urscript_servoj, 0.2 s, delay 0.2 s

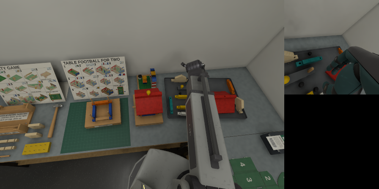R joints -21 84 75 -34 -64 58, 668 141 175, -2 -7 -100, 88 -48 2, 26, tips 15 27 122, 24 68 123, 7 68 123, -9 31 78, -18 32 70. Torso joints 713. Base. Head 29 59. Camera 13 205 895, 45 25 -86, 48 -88 0
servoj([-0.3578, 1.4676, 0.075, -0.5892, -1.1157, 1.0044])
rq_move(184)
set_thumb([0.015, 0.027, 0.122])
set_index([0.024, 0.068, 0.123])
set_middle([0.007, 0.068, 0.123])
set_ring([-0.009, 0.031, 0.078])
set_little([-0.018, 0.032, 0.070])
set_torso([0.713])
set_base([0.000, 0.000, 0.0000])
set_head([0.5029, 1.0289])

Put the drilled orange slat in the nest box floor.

servoj([-0.2178, 1.4497, 0.129, -0.5943, -1.0930, 1.0424])
set_thumb([0.014, 0.027, 0.122])
set_index([0.023, 0.068, 0.123])
set_little([-0.018, 0.032, 0.071])
set_base([0.000, 0.000, -0.0002])
set_head([0.5001, 1.0284])
